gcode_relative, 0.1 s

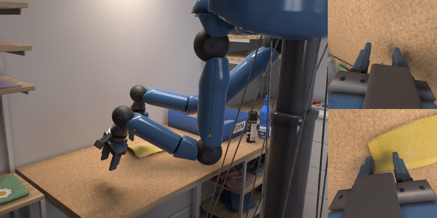R 555 141 88, 24 -13 -96, -5 -99 12, 45. L 398 403 85, 42 0 -91, -91 1 -42, 49. Base. Camera -602 1085 615, 69 -67 -26, -69 -72 1

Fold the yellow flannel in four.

T1 G91 G1 X0.0 Y-12.7 Z2.0 A0.8 B0.3 C0.1 S48.0
